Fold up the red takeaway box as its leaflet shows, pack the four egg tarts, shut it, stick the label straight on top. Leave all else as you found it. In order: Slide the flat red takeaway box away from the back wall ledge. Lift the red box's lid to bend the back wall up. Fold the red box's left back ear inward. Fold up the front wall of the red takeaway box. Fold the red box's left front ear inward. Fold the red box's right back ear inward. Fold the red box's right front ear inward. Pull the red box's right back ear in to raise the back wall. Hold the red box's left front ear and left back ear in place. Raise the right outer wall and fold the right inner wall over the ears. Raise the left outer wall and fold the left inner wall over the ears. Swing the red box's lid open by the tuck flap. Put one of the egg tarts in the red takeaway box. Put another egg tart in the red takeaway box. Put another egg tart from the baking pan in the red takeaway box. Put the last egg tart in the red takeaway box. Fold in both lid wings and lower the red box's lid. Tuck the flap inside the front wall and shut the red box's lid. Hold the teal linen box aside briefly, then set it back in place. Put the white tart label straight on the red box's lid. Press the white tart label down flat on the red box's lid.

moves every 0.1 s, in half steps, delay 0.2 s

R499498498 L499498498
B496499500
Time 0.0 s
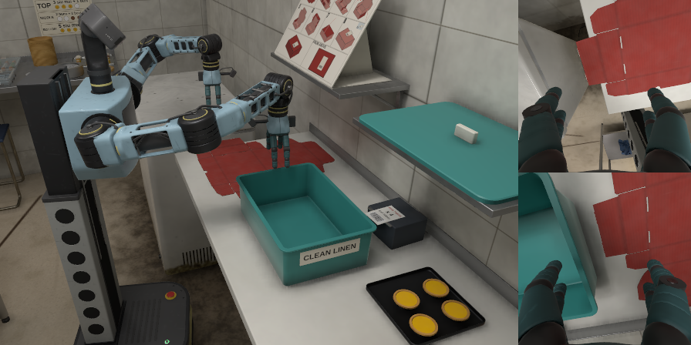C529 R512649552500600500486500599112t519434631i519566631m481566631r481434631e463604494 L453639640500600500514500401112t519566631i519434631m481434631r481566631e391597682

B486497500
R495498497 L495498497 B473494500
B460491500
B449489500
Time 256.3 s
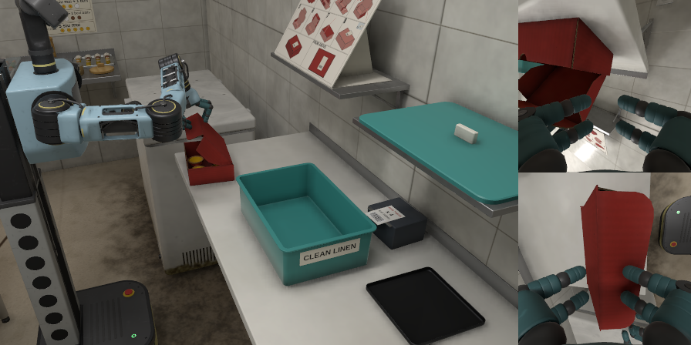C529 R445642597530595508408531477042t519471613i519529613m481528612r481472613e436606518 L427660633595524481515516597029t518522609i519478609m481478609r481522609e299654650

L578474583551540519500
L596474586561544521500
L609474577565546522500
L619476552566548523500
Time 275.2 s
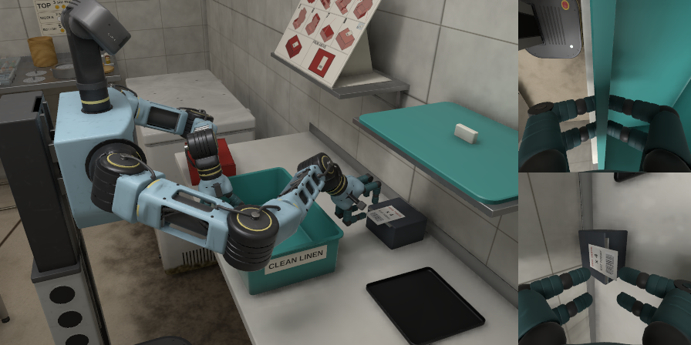C529 R571657489568567530439575473030t519477609i519523609m481523609r481477609e496617405 L476665484520597486591487539000t518507608i519493608m481493608r481507608e448630564

hold
Lt500496498m500505496r500494495
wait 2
R505518503
R513538507501500496500
R520554511
R523558514501500494500
R527550515
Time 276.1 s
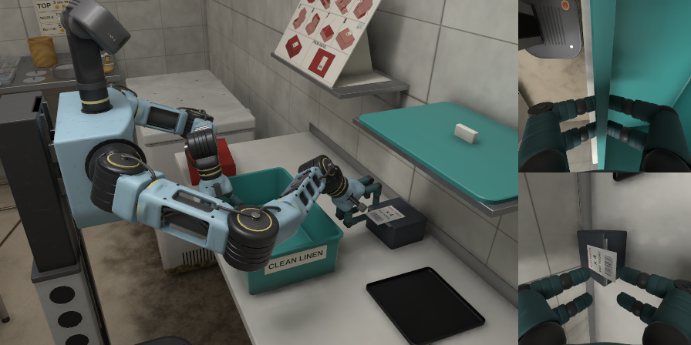C529 R572660489569566530439575473030t519477609i519523609m481523609r481477609e496619407 L476665484520597486591487539000t518507609i519493608m481493608r481507608e448630564

R529538515501500496500
R529522515
R524512512
R515504508
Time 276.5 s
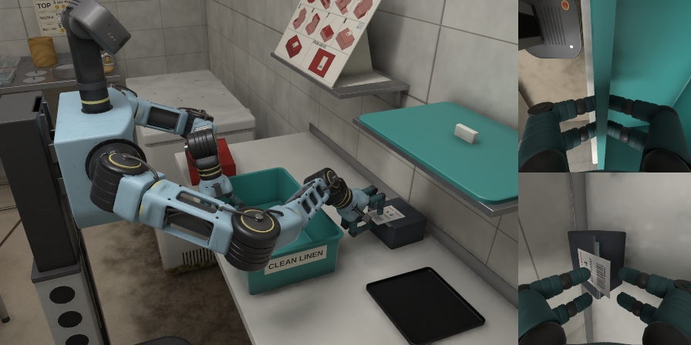C529 R577668492570565531441576474030t519477609i519523609m481523609r481477609e497622412 L476665484520597486591487539000t518507609i519492608m481493608r481507608e448630564

hold
R501498502
hold
hold
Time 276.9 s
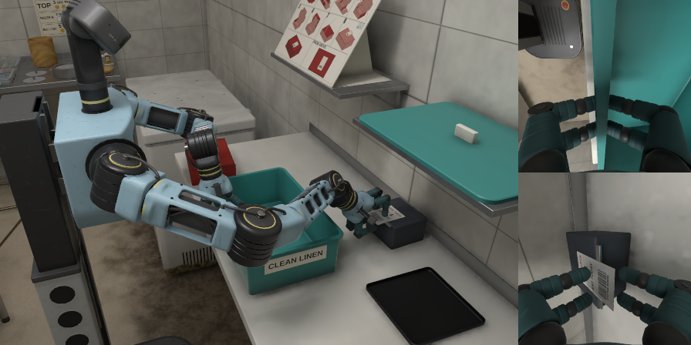C529 R580669493570564531441577474030t519477609i519523609m481523609r481477609e497622414 L476665484520597486591487539000t518507609i519493608m481492608r481507608e448630564

hold
Rt500505500i500495500m500495500r500505500
hold
Rt500505500i500495500m500495500
R498496501t500505500i500495500m500495500r500505500
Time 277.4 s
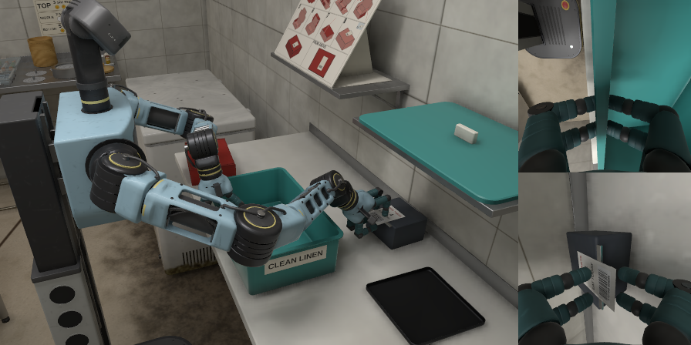C529 R580669493570564531441577474024t519480609i519520609m481520609r481480609e497622414 L476665484520597486591487539000t518507609i519493608m481492608r481507608e448630564

Rt500505500i500495500m500495500r500505500
Rt500505500i500495500m500495500r500505500
Rt500505500i500495500m500495500r500505500
Rt500505500i500495500m500495500r500505500
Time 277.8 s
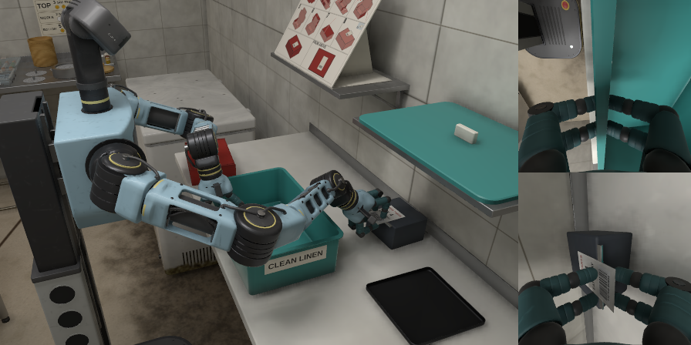C529 R580669493570564531441577474012t519486609i519515609m481514609r481485609e497622414 L476665484520597486591487539000t518507609i519493608m481492608r481507608e448630564

Rt500505500i500495500m500495500r500505500
Rt500505500i500495500m500495500r500505500
Rt500505500i500495500m500495500r500505500
Rt500500501i500495500m500495500r500505500
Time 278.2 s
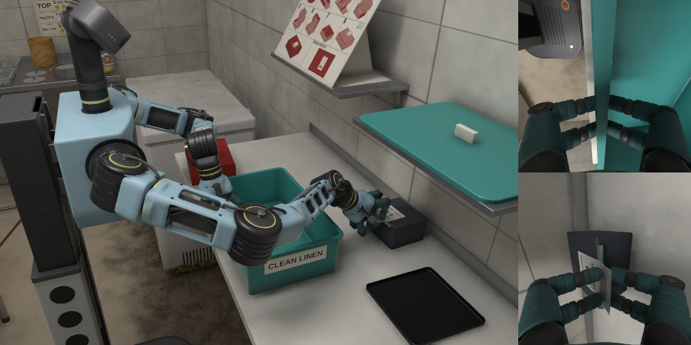C529 R580669493570564531441577474000t519492609i519509609m481509609r481491609e497622414 L476665484520597486591487539000t518507609i519493608m481492608r481507608e448630564

Rt500501499i500498499m500498499r500501499
Rt500503497i500496496m500496496r500503497
Rt500506495i500494494m500494494r500506494
Ri500494494m500493494r500507494
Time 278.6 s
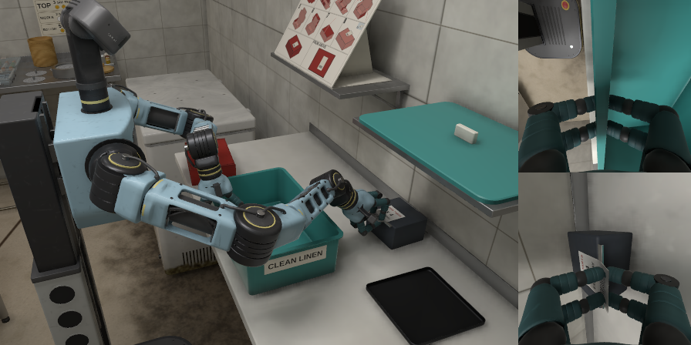C529 R580669493570564531441577474000t519493609i519507609m481507609r481492609e497622414 L476665484520597486591487539000t518507609i519493608m481492608r481507608e448630564

Rm500494495r500506495
Rt500505497i500495496
R494500499m500495496
Li500506495r500495496
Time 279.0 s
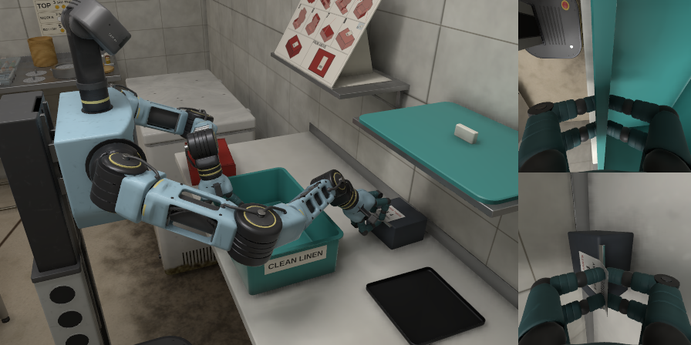C529 R580669493570564531441577474000t519493608i519506608m481506608r481493608e497622414 L476665484520597486591487539000t518507609i519493608m481492608r481507608e448630564

R494498499
hold
hold
R494496500
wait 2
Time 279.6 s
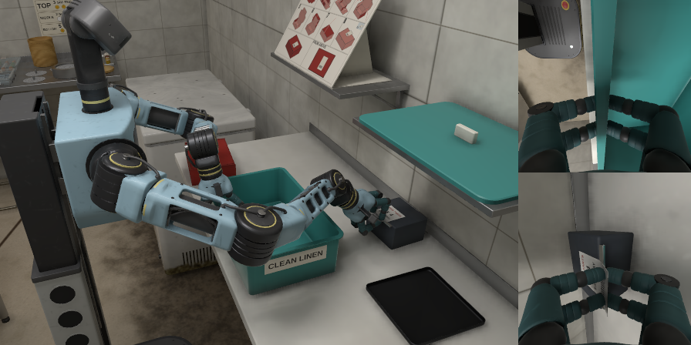C529 R580668493570564531441577474000t519493609i519506608m481506608r481493608e497622414 L476665484520597486591487539000t518507609i519493608m481492608r481507608e448630564

R496496501
hold
hold
hold
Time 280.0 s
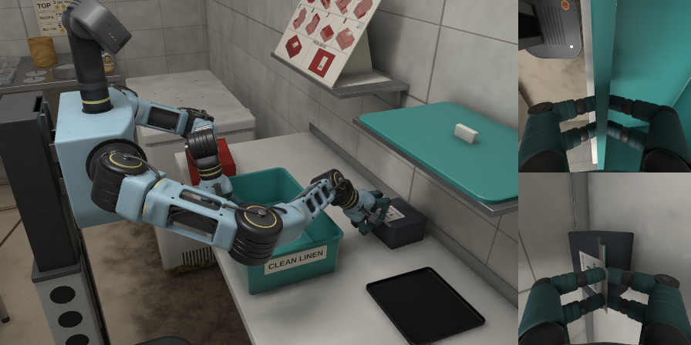C529 R580668493570564531441577474000t519494609i519506608m481506608r481493608e497622414 L476665484520597486591487539000t518507609i519493608m481492608r481507608e448630564

R490496498
R484492496
R481488493
R479484493
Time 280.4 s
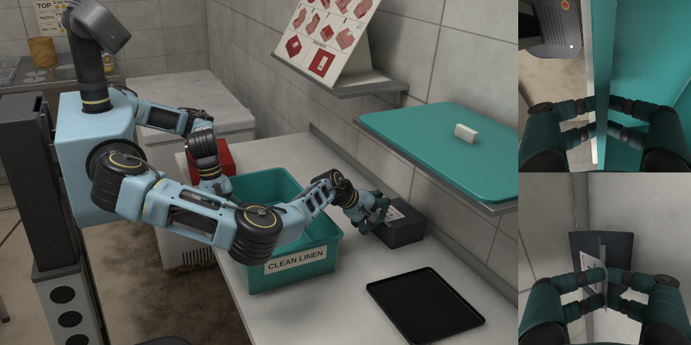C529 R579668493570564531441577474000t519494608i519506608m481506608r481493608e497622414 L476665484520597486591487539000t518507609i519493608m481492608r481507608e448630564

R478472490
R476458490
R468432488
R461410484
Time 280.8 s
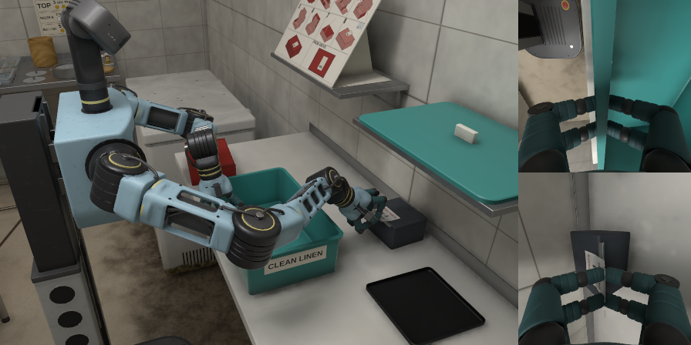C529 R576665492570564531441577474000t519494608i519506608m481506608r481493608e497621410 L476665484520597486591487539000t518507609i519493608m481492608r481507608e448630564

R457394483
R455388483
R454390485
R458398485
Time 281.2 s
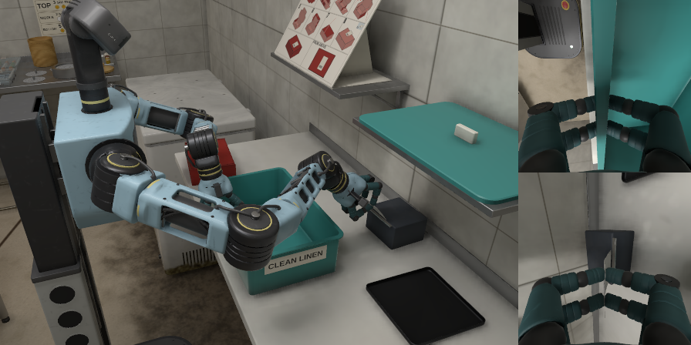C529 R571650489570564531441577474000t519494608i519506608m481506607r481493608e496615404 L476665484520597486591487539000t518507609i519493608m481492608r481507608e448630564

R467422490
R479448493
R488472497
hold
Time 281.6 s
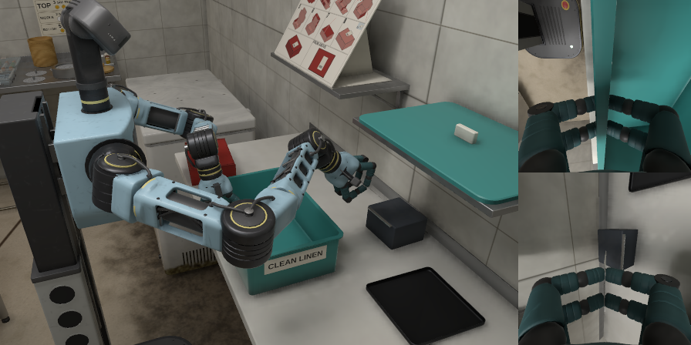C529 R565637487570564531441577474000t519494608i519506608m481506607r481493608e495611401 L476665484520597486591487539000t518507609i519493608m481492608r481507608e448630564

hold
hold
Rt500504496i500496497m500496497
hold
L500498502
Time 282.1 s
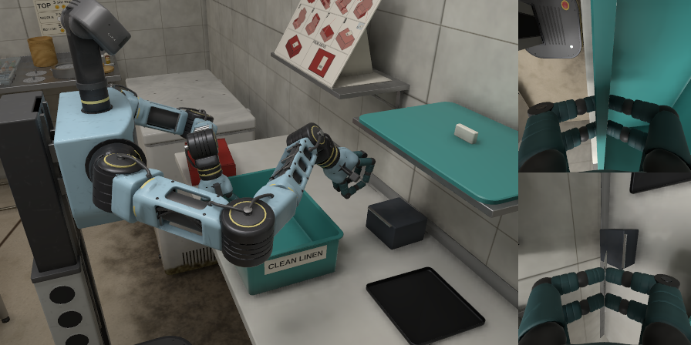C529 R565635487570564531441577474000t519494608i519506608m481506607r481493608e495610400 L476665484520597486591487539000t518507609i519493608m481492608r481507608e448630564

L505498503
L515498508
L528498513
L543498519
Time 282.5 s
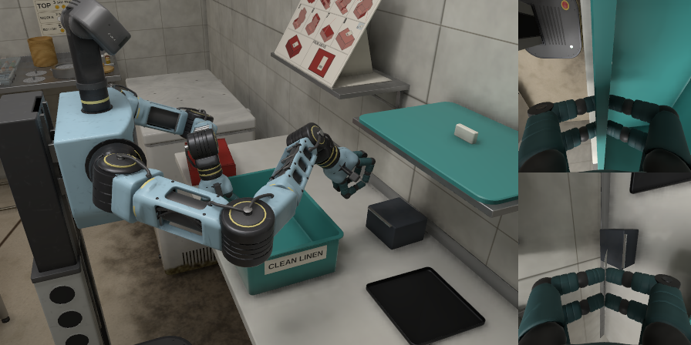C529 R565635487570564531441577474000t519495608i519506607m481506607r481494607e495610400 L476665484520597486591487539000t518507609i519493608m481492608r481507608e448630564

L558498525
L567498527
L569498528
L567498527
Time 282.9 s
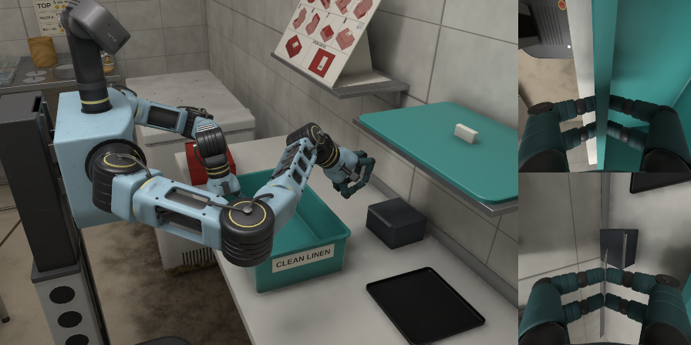C529 R565635487570564531441577474000t519495608i519506607m481506607r481494607e495610400 L483665487520597486591487539000t518507609i519493608m481492608r481507608e448628565

L558498523
L547498520
L533498515
L520498509
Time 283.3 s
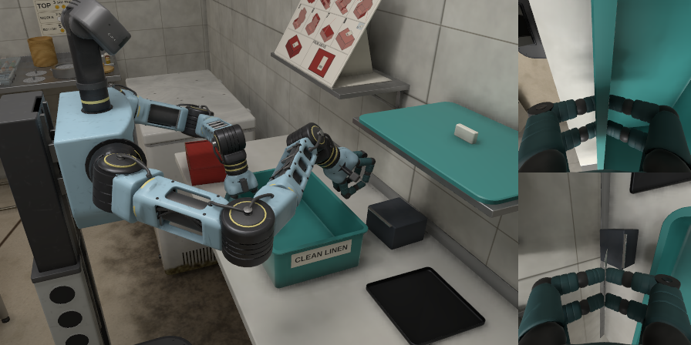C529 R565635487570564531441577474000t519495608i519506607m481506607r481494607e495610400 L494665491520597486591487539000t518507609i519493608m481492608r481507608e449627565

hold
L503498503
hold
hold
